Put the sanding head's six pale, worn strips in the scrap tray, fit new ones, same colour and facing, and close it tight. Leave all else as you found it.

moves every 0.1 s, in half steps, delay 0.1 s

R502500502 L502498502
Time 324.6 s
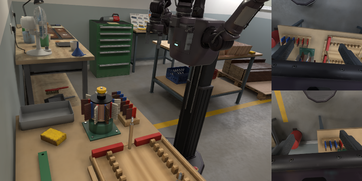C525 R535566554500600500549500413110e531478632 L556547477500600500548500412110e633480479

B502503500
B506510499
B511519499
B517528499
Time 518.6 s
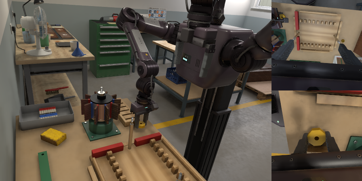C525 R523643454500600500420500441039e497526506 L550547397500600500546500411110e627480397

R500462502
R500424502
R501404504
R501396504e514434532
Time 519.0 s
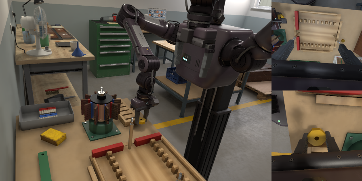C525 R522635454500600500420500441039e497521509 L550547397500600500546500411110e627480397

R494390503500498500500
R484394501500494500500
R464402501502488500500
R443412500502480500500
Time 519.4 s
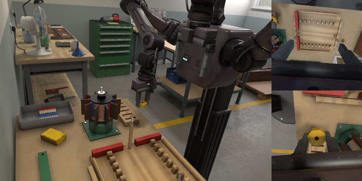C525 R520609454500600500422500438039e501504520 L550547397500600500546500411110e627480397

R425430500500474500500
R410446498500470500500
R400460498500466500500
R396472499500464502500
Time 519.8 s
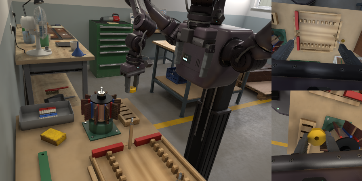C525 R502594453501600500437500423039e504498525 L550547397500600500546500411110e627480397

R396476497500464502500e513488481
R400478498500466500500e513492473
R422494498498472500500
R449510499498482502500
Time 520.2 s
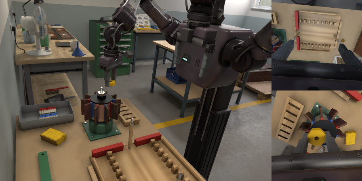C525 R479589452501600500459500409039e506497521 L550547397500600500546500411110e627480397

R476510502500492502500
hold
hold
hold
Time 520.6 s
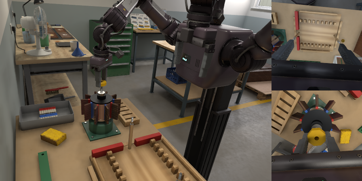C525 R474591452500600500464500407039e506498519 L550547397500600500546500411110e627480397

R502500502
hold
hold
R502500502
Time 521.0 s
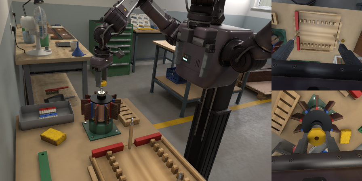C525 R474591452500600500464500407039e506498519 L550547397500600500546500411110e627480397

hold
hold
hold
R501506504
R501512504
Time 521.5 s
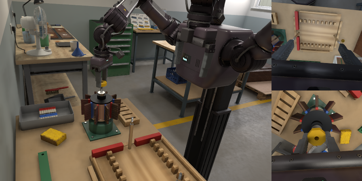C525 R474592452500600500464500407039e506498519 L550547397500600500546500411110e627480397

R501518504
R502520502
R502520502
R503518504
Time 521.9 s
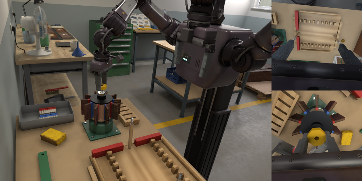C525 R474596452500600500464500407039e505500519 L550547397500600500546500411110e627480397

R503512504
hold
hold
hold
R502502502500544500500
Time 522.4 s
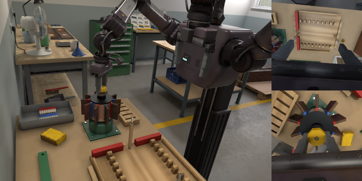C525 R474598452500600500464500407039e504501519 L550547397500600500546500411110e627480397

R502502502500590500500
R502502502500606500500
R502502502500610500500
R500500502500610500500
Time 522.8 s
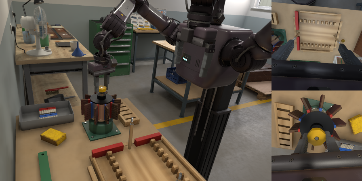C525 R474598452500600500415500447039e500506520 L550547397500600500546500411110e627480397

R500500502500608500500
R500500502500608500500
R500500502500608500500e497508494
R500500502500608500500e501500494
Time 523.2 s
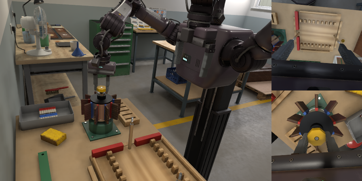C525 R474598452500600500404500527039e498510522 L550547397500600500546500411110e627480397

R500500502500608500500e501500494
R500500502500608500500e499504494
R498500502500608500500e499504494
R498500502500608500500e501502494
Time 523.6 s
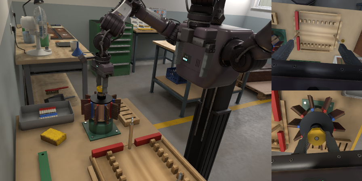C525 R474598452500600500455500589039e498510522 L550547397500600500546500411110e627480397

R498500502500608500500e499504494
R498500502500606500500e501500494
R498500502500606500500e499504496
R499500504500608500500e499504496
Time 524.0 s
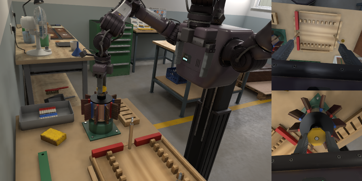C525 R474598452500600500525500597039e498510521 L550547397500600500546500411110e627480397

R499500504500608500500e499502496
R499500504500608500500e501500496
R499500504500608500500e501500496
R499500504500606500500e499504496
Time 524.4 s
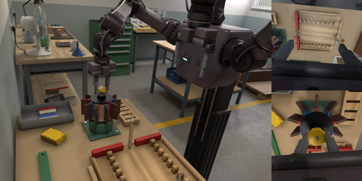C525 R474598452500600500589500546039e498510521 L550547397500600500546500411110e627480397

R501500504500606500500e499502496
R501500504500608500500e499504496
R501500504500608500500e501500496
R501500504500606500500
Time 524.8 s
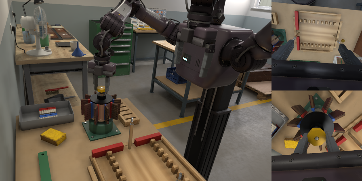C525 R474598452500600500590500457039e498510521 L550547397500600500546500411110e627480397

R501500504500606500500e494512499
R501500504500608500500e499504496
R501500504500600500500
R501500504500562500500
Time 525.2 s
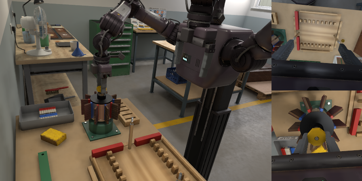C525 R474598452500600500530500405039e497513522 L550547397500600500546500411110e627480397

hold
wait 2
R503500504500500500511
hold
hold
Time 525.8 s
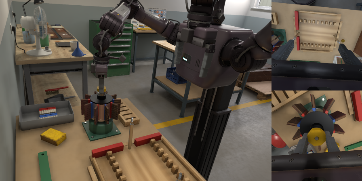C525 R474598452500600500513500401039e496513522 L550547397500600500546500411110e627480397

hold
hold
hold
R500500502500478500500e505492493
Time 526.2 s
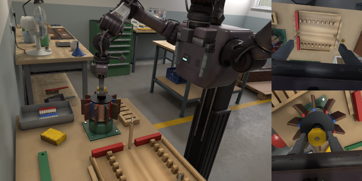C525 R474599452500600500513500401050e496513522 L550547397500600500546500411110e627480397

R500500502500436500500
R502498502498406500500
R502498502498400500500e513478492
R500498502500400500500
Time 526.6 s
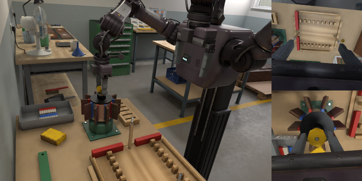C525 R474599452500600500568500427050e498509521 L550547397500600500546500411110e627480397

R502498502500398500500
R502498502500398500500
R503498504500398502500
R501498504500398500500e505496495
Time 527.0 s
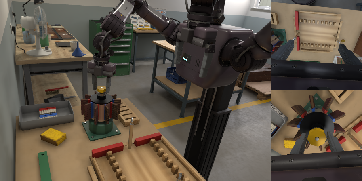C525 R474599452500600500600500497050e501505520 L550547397500600500546500411110e627480397

R500498502500400500500
R500500502500400500500e497506496
R502498502498398500500
R501500504500400500500e500502498
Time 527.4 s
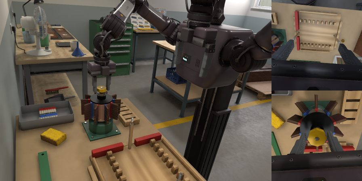C525 R474599452500600500579500561050e501505520 L550547397500600500546500411110e627480397

R501498504500400500500e499504496
R502498502500398500500e499502496
R502498502500398500500e499502496
R502498502500398500500e497506496
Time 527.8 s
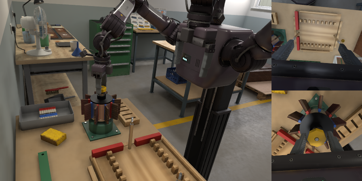C525 R474598452500600500513500599050e501504520 L550547397500600500546500411110e627480397

R501498504498400500500
R501498504498400500500e500504498
R502498502500398500500
R502500502500398500500e499504494
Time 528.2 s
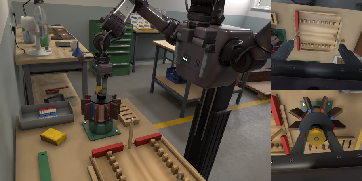C525 R474599452500600500432500573050e502504520 L550547397500600500546500411110e627480397

R502498502500398500500e495506497
R501500504500400500500e499502496
R501500504498398500500e499502496
R502498502498398500500e501502496
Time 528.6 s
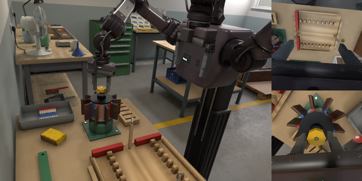C525 R474599452500600500401500513050e501504520 L550547397500600500546500411110e627480397

R502498502500400500500e501502494
R503498504500400500500e499502494
R500498502500398500500e501500494
R500500502500422500500
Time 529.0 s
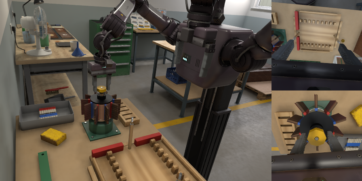C525 R474598452500600500420500439050e501504520 L550547397500600500546500411110e627480397

R502498502500464500500
R503498504
hold
R501500504500500500460
R501498504500500500460
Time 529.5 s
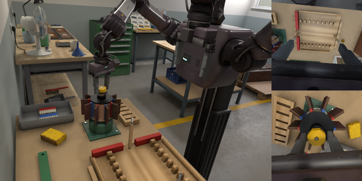C525 R474598452500600500439500421050e502503519 L550547397500600500546500411110e627480397

R502498502500500500460
hold
R502500502498500500460
R500498502498500500490
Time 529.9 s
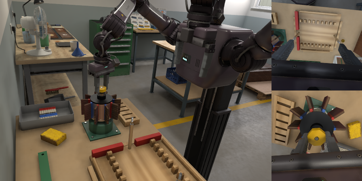C525 R474598452500600500439500421040e502503519 L550547397500600500546500411110e627480397

R500500502500524500490
R500500502500566500490
R500500502500594500500
R500500502500600500500
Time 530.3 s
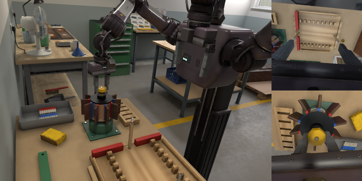C525 R474598452500600500411500454039e500506520 L550547397500600500546500411110e627480397

R500500502500600500500
R500500502500602500500
R500500502500602500500e496510499
R500500502500602500500
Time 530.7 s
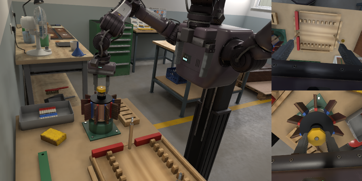C525 R474598452500600500402500520039e498510521 L550547397500600500546500411110e627480397

R500500502500602500500e501500494
R500500502500602500500
R500500502500602500500e501500494
R500500502500602500500
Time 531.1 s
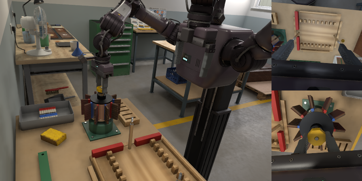C525 R474598452500600500454500589039e497510522 L550547397500600500546500411110e627480397

R500500502500600500500e501500494
R498500502500600500500e505494493
R498500502500602500500e503500493
R498500502500602500500e501502494
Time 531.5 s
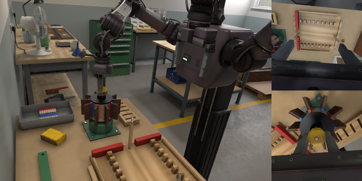C525 R474599452500600500520500598039e498510522 L550547397500600500546500411110e627480397

R499500504500602500500e499502494
R501500504500602500500e499504494
R501500504500602500500e499504494
R501500504500600500500e503498493
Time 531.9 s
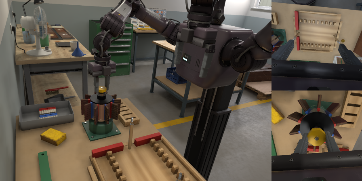C525 R474599452500600500589500546039e497511522 L550547397500600500546500411110e627480397

R501500504500600500500
R501500504500602500500e499504494
R501500504500602500500e503496493
R501500504500600500500e503496493
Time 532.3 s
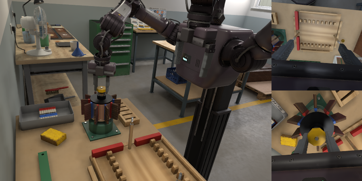C525 R474599452500600500595500470039e498510521 L550547397500600500546500411110e627480397

R501500504500602500500
R501500504500602500500e495512497
R501500504500602500500e500504498
R501500504500600500500
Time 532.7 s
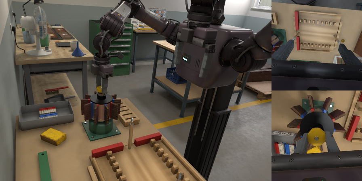C525 R474599452500600500546500411039e497511521 L550547397500600500546500411110e627480397

R501500504500578500500
R501498504498536500500e498504498
hold
hold
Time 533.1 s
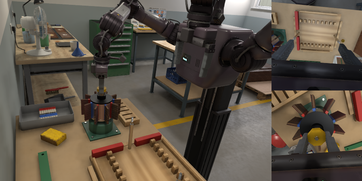C525 R474599452500600500513500401039e496513522 L550547397500600500546500411110e627480397

R501498504500500500500
hold
hold
R501498504500500500511
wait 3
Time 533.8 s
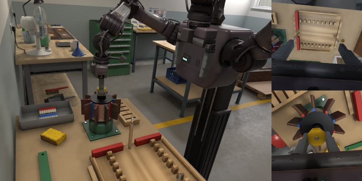C525 R474599452500600500512500401042e496513522 L550547397500600500546500411110e627480397

hold
R502500502
R502500502500476500500
R502498502500434500500
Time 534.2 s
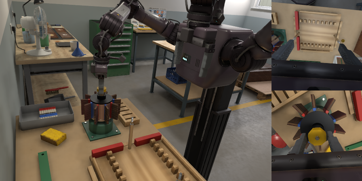C525 R474599452500600500515500401050e496513522 L550547397500600500546500411110e627480397

R502498502498408500500e511482492
R502500502500400500500
R503498504500398500500
R501498504500398500500e512480490
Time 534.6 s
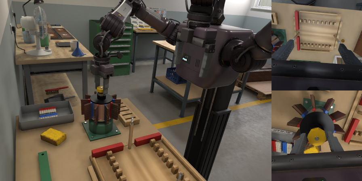C525 R474599452500600500575500434050e498509521 L550547397500600500546500411110e627480397

R500500502500400500500
R502500502500400500500
R503498504500398500500e505494495
R502498502498398500500e500502498
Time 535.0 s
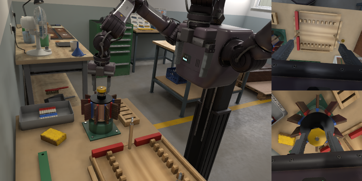C525 R474599452500600500599500516050e501505520 L550547397500600500546500411110e627480397

R500498502498400500500e499504496
R501498504500398500500e501502494
R501498504500398500500e499504494
R500500502500400500500
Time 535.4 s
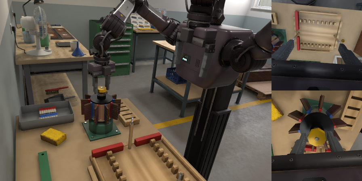C525 R474599452500600500566500575050e501505520 L550547397500600500546500411110e627480397

R502500502500400502500e499502494
R502498502498398500500e494510499
R503500504500398500500
R501498504500398500500e499502496
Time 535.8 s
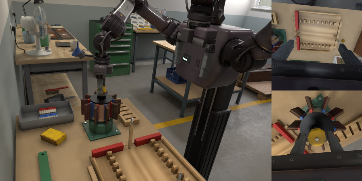C525 R474599452500600500494500600050e501505520 L550547397500600500546500411110e627480397

R502496502498400500500e496506499
R500500502500400500500e499504496
R501500504500398500500e499504494
R503498504500398500500
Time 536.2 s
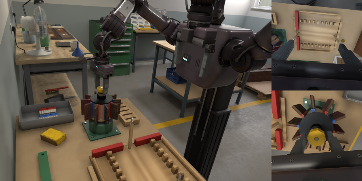C525 R474599452500600500419500558050e501505520 L550547397500600500546500411110e627480397

R502498502500398500500e501502496
R502498502498398500500e497508496
R500500502500400500500e499502496
R501498504500400500500e499502494
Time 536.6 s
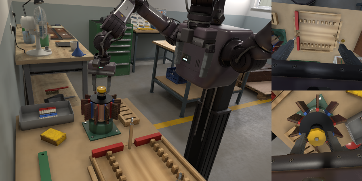C525 R474599452500600500401500484050e501504520 L550547397500600500546500411110e627480397

R502500502500398500500
R502500502500398500500e501502496
R502498502500422500500
R501498504500464500500
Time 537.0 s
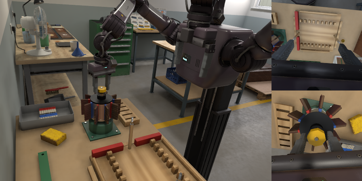C525 R474599452500600500436500423050e502504519 L550547397500600500546500411110e627480397

hold
hold
R503500504500502500460
R503500504500500500460
R500498502500500500460
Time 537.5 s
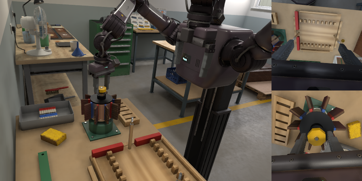C525 R474599452500600500439500421045e502503519 L550547397500600500546500411110e627480397

R500498502500500500460
R500498502500500500490
R500498502500500500490
R500498502498524500490
R500498502500566500500
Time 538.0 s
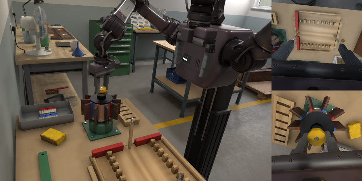C525 R474599452500600500437500422040e502504520 L550547397500600500546500411110e627480397

R500498502500594500500
R500498502498600500500
R500498502500602500500
R500498502500602500500
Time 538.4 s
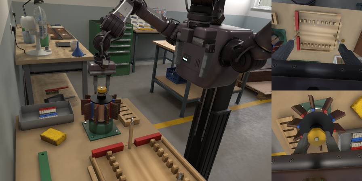C525 R474599452500600500404500471040e499508521 L550547397500600500546500411110e627480397

R500498502500602500500e496510499
R500498502500602500500
R500498502500600500500e501500496
R500498502500600500500e503494495
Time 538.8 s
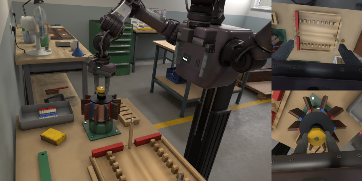C525 R474599452500600500417500556040e497511521 L550547397500600500546500411110e627480397

R500498502500602500500e501498496
R500498502500602500500e501502496
R500498502500602500500e501502496
R500498502500602500500e499502496
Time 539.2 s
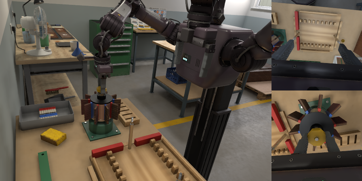C525 R474599452500600500472500596040e497511521 L550547397500600500546500411110e627480397

R500498502500600500500e499502494
R500498502500600500500e503498493
R501498504500602500500
R501498504500602500500e501502494
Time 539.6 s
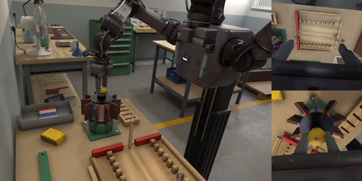C525 R474599452500600500547500588040e498511522 L550547397500600500546500411110e627480397

R501498504500602500500e502498491
R501498504500602500500e501500492
R501498504500602500500e501500492
R501498504500600500500e502498491
